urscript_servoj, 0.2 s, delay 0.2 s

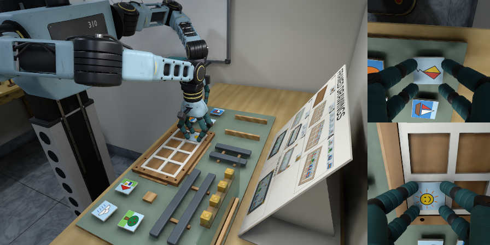R joints 88 -10 -112 74 -86 69 84, 395 118 36, 0 0 -100, -100 1 0, 26, tips 19 -20 131, 19 22 131, -19 21 132, -19 -20 131. L joints 61 89 -87 133 71 -72 -40, 317 320 46, 0 0 -100, -4 100 0, 29, tips 19 23 131, 19 -22 130, -19 -22 130, -19 21 130. Torso joints 699. Base. Camera 720 -497 492, -44 74 -50, 88 47 -9
servoj([1.5286, -0.1725, -1.9503, 1.2951, -1.5089, 1.1979, 1.4714]) # right
rq_move(197) # right
set_thumb([0.019, -0.020, 0.131]) # right
set_index([0.019, 0.022, 0.131]) # right
set_middle([-0.019, 0.021, 0.132]) # right
set_ring([-0.019, -0.020, 0.131]) # right
servoj([1.0634, 1.5482, -1.5173, 2.3212, 1.2366, -1.2544, -0.7001]) # left
rq_move(190) # left
set_thumb([0.019, 0.023, 0.131]) # left
set_index([0.019, -0.022, 0.130]) # left
set_middle([-0.019, -0.022, 0.130]) # left
set_ring([-0.019, 0.021, 0.130]) # left
set_torso([0.699])
set_base([0.000, 0.000, 0.0000])

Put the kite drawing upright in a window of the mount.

rq_move(230) # right
set_thumb([0.019, -0.010, 0.128]) # right
set_index([0.019, 0.005, 0.126]) # right
set_middle([-0.019, 0.004, 0.126]) # right
set_ring([-0.019, -0.004, 0.125]) # right
servoj([1.0456, 1.5324, -1.5303, 2.3025, 1.2149, -1.2327, -0.6870]) # left
rq_move(179) # left
set_thumb([0.019, 0.025, 0.131]) # left
set_index([0.019, -0.025, 0.131]) # left
set_middle([-0.019, -0.025, 0.131]) # left
set_ring([-0.019, 0.025, 0.131]) # left
